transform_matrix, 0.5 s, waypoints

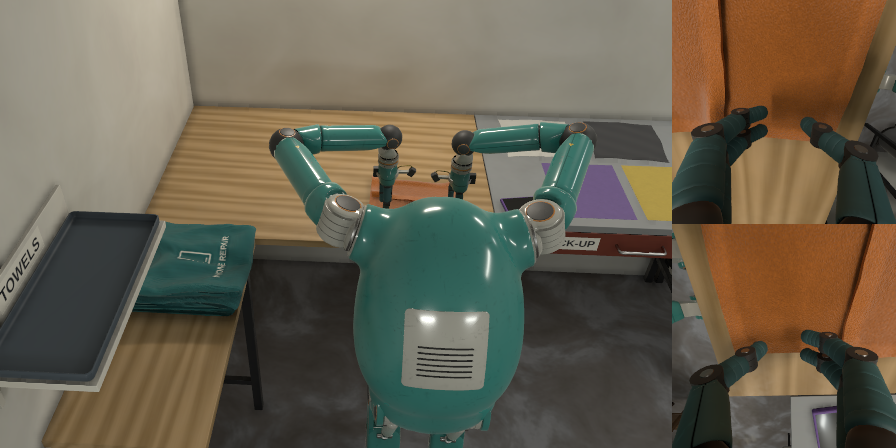R 450 -93 848, -1 0 -100, 100 1 -1, 36, tips 0 -27 145, 12 26 146, -12 26 146. L 466 117 853, 1 0 -100, -100 -1 -1, 36, tips 0 27 145, 12 -26 147, -12 -26 146. Base. Camera -1143 187 2074, 77 4 -63, 5 -100 0
right matrix: -0.008 1.000 -0.010 0.450 1.000 0.008 -0.004 -0.093 -0.004 -0.010 -1.000 0.848; gripper: 0.036; thumb: 0.000 -0.027 0.145; index: 0.012 0.026 0.146; middle: -0.012 0.026 0.146
left matrix: 0.007 -1.000 0.012 0.466 -1.000 -0.007 -0.005 0.117 0.005 -0.012 -1.000 0.853; gripper: 0.036; thumb: 0.000 0.027 0.145; index: 0.012 -0.026 0.147; middle: -0.012 -0.026 0.146
base: 0.000 0.000 0.000

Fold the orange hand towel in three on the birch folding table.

right matrix: -0.007 1.000 -0.013 0.453 1.000 0.007 -0.003 -0.093 -0.003 -0.013 -1.000 0.847; index: 0.012 0.027 0.147
left matrix: 0.007 -1.000 0.009 0.469 -1.000 -0.007 -0.004 0.117 0.004 -0.009 -1.000 0.851; middle: -0.012 -0.026 0.147
base: -0.010 0.000 0.000
